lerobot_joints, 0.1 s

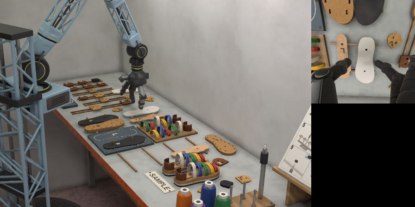R joints 31 31 7 124 -9 27 -82, 539 -221 75, -1 0 -100, 43 90 0, 67, tips 0 -46 176, 30 125 157, 0 44 178, -30 125 157. Torso joints 480. Base. Camera -1354 -1748 1020, 75 56 -36, 60 -80 1
{"j1.pos": 30.8, "j2.pos": 30.6, "j3.pos": 7.2, "j4.pos": 123.8, "j5.pos": -8.7, "j6.pos": 26.6, "j7.pos": -81.6, "grip.pos": 44, "thumb_x.pos": 0.0, "thumb_y.pos": -46.5, "thumb_z.pos": 175.7, "index_x.pos": 30.3, "index_y.pos": 124.8, "index_z.pos": 156.8, "middle_x.pos": 0.0, "middle_y.pos": 44.2, "middle_z.pos": 177.9, "ring_x.pos": -30.3, "ring_y.pos": 124.8, "ring_z.pos": 156.8, "t1.pos": 479.9, "forward.pos": 0.0, "left.pos": 0.0, "turn_left.pos": 0.0}

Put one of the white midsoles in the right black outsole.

{"j1.pos": 29.4, "j2.pos": 33.2, "j3.pos": 6.9, "j4.pos": 122.9, "j5.pos": -9.0, "j6.pos": 24.7, "j7.pos": -80.3, "grip.pos": 45, "thumb_x.pos": 0.0, "thumb_y.pos": -47.2, "thumb_z.pos": 175.8, "index_x.pos": 30.3, "index_y.pos": 125.3, "index_z.pos": 156.7, "middle_x.pos": 0.0, "middle_y.pos": 44.6, "middle_z.pos": 177.9, "ring_x.pos": -30.3, "ring_y.pos": 125.3, "ring_z.pos": 156.7, "t1.pos": 480.0, "forward.pos": 0.1, "left.pos": 0.0, "turn_left.pos": 0.0}
